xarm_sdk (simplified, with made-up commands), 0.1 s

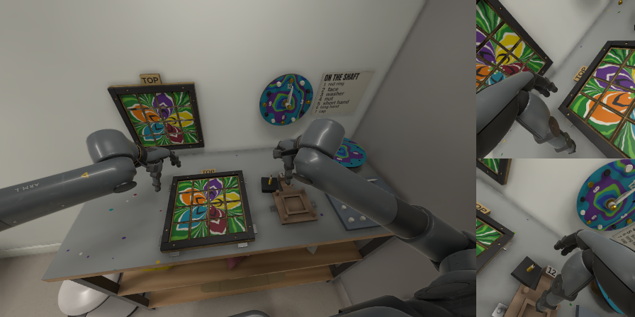R 492 -244 127, 1 2 -100, 99 -13 0, 96, tips 17 -10 123, 29 104 124, 6 103 125, -13 40 67. L 562 132 100, 0 0 -100, -89 45 0, 95, tips 17 10 122, 29 -101 124, 6 -104 124, -13 -40 66. Base. Camera 131 -17 547, 71 -15 -69, -21 -98 0
right.set_servo_cartesian([491.5, -243.6, 127.3, 179.8, -1.0, 82.5])
right.set_gripper_position(850)
right.move_thumb(16.7, -9.7, 122.7)
right.move_index(28.8, 103.6, 123.9)
right.move_middle(5.6, 103.5, 124.6)
right.move_ring(-13.1, 40.4, 66.6)
left.set_servo_cartesian([562.4, 132.3, 100.4, 179.9, -0.1, -117.0])
left.set_gripper_position(842)
left.move_thumb(17.1, 9.5, 122.5)
left.move_index(28.5, -100.7, 124.5)
left.move_middle(5.6, -103.5, 124.4)
left.move_ring(-13.1, -40.3, 66.5)
base.move(0.0, 0.0, 0.0)

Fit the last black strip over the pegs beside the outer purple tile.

right.set_servo_cartesian([491.3, -244.6, 127.2, 179.8, -0.9, 82.4])
right.move_thumb(16.8, -9.7, 122.7)
right.move_index(28.4, 103.9, 123.8)
right.move_middle(5.6, 103.8, 124.5)
right.move_ring(-13.1, 40.7, 66.6)
left.set_servo_cartesian([558.0, 184.3, 114.9, 179.5, -0.8, -126.5])
left.set_gripper_position(846)
left.move_thumb(17.3, 10.3, 122.2)
left.move_index(28.5, -103.0, 124.5)
left.move_middle(5.6, -103.9, 124.4)
left.move_ring(-13.2, -40.3, 66.6)
